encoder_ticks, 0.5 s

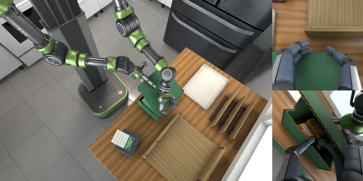R joints -46 6 78 13 -48 44, 519 183 121, 84 32 -43, 54 -46 70, 40, tips 0 -16 146, 12 74 147, -12 9 147. L joints 0 20 61 48 -59 62, 702 158 91, 53 2 -85, 4 -100 0, 45, tips 0 31 145, 12 -31 146, -12 -31 147. Torso joints 817. Base. Camera 778 -176 993, -30 26 -92, 65 76 0
1523,2117,2939,2193,1506,2552,40,0,-16,146,12,74,147,-12,9,147,2052,2279,2743,2589,1380,2756,45,0,31,145,12,-31,146,-12,-31,147,817,0,0,2048

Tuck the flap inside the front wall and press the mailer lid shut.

1447,2064,2973,2022,1557,2660,40,0,-16,145,12,74,147,-12,8,147,2052,2277,2745,2589,1380,2757,45,0,31,145,12,-31,146,-12,-30,147,817,0,0,2048
